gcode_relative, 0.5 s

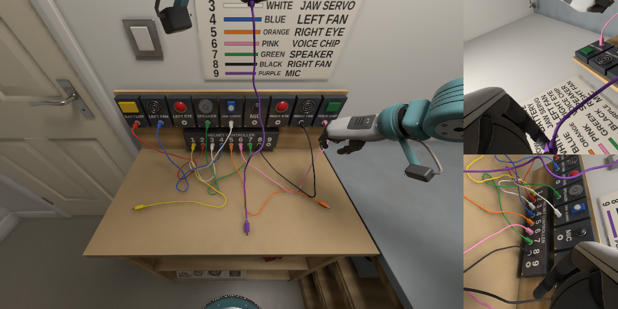R 490 -271 196, 35 -24 -90, 57 82 0, 11, tips 15 28 124, 16 65 125, 6 43 74. L 553 -34 485, 93 8 -35, -9 100 -1, 0, tips 15 -36 123, 16 -57 124, 6 -36 70. Base. Head 0 46. Camera 177 0 494, 70 0 -72, 0 -100 0

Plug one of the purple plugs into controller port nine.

T1 G91 G1 X0.0 Y0.0 Z0.0 A0.0 B0.0 C0.0 S10.8
T2 G91 G1 X0.1 Y5.2 Z6.1 A0.0 B-0.2 C0.0 S0.0
